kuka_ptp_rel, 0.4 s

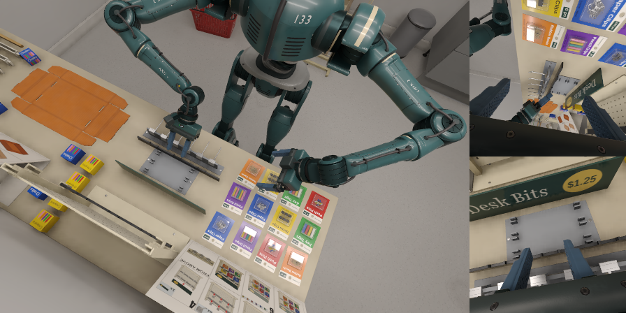R joints 77 43 -111 118 23 -69 -82, 475 -155 74, 64 0 -77, 0 -100 0, 48. L joints 82 63 -92 109 116 -56 -56, 428 166 189, 1 -63 -77, 100 1 0, 110. Torso joints 437. Base. Camera 739 137 878, -39 -11 -91, -46 88 9

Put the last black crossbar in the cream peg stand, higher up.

R: PTP_REL {A1 -1.74, A2 -1.00, A3 -0.44, A4 -2.61, A5 -1.70, A6 1.68, A7 0.40}
